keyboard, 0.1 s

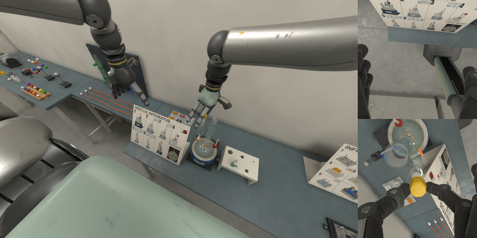R 123 420 375, -4 100 -3, -75 -5 -66, 17, tips 0 -17 144, 23 79 145, 0 17 146, -23 88 141. L -204 341 402, 0 100 0, 90 0 -43, 126, tips 0 76 145, 23 -74 147, 0 -74 147, -23 -74 147. Base. Camera 829, 0 77 64, 100 0 0

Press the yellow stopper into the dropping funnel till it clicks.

R> f1 x15
